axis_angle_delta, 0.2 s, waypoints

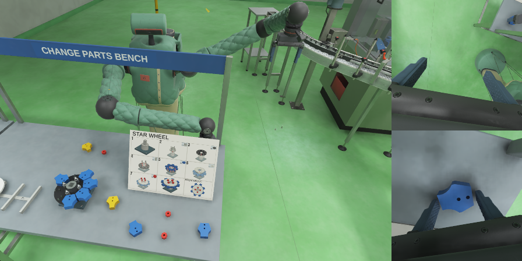R 612 384 20, 0 0 -100, -35 94 0, 70. L 418 739 514, 0 0 -100, 0 -100 0, 110. Base. Camera 1503 354 970, -75 -2 -66, -5 100 3

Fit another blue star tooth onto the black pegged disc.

right position: 0.0 0.0 0.0; gripper: 3.0
left position: 0.0 0.0 0.0
base: 0.0 0.0 0.0
